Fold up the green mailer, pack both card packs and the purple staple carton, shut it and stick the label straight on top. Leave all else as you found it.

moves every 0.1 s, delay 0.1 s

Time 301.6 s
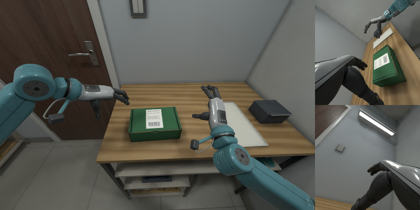C542 R541577341478543588528417547096t515488623i521605624m504606625e604599249 L455578334509597524416520449096t515512623i521394624m504394626e385572270 E498542

L488495501500498499500
hold
L500500500
hold
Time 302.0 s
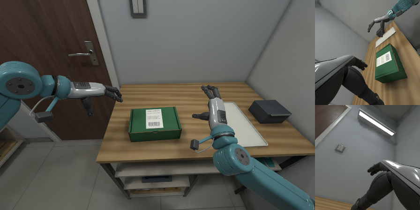C542 R541577341478543588528417547096t515488623i521605624m504606625e604599249 L451576334510596525418522447096t515512623i521394624m504394626e382570267 E498542

hold
hold
hold
hold
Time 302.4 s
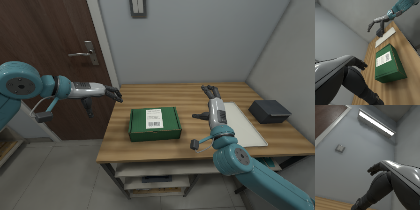C542 R541577341478543588528417547096t515488623i521605624m504606625e604599249 L451576334510596524418522447096t515512623i521394624m504394626e382570267 E498542

hold
hold
hold
hold
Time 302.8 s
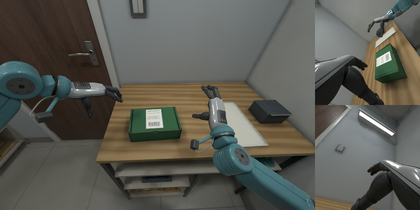C542 R541577341478543588528417547096t515488623i521605624m504606625e604599249 L451576334510596524418522447096t515512623i521394624m504394626e382570267 E498542

done
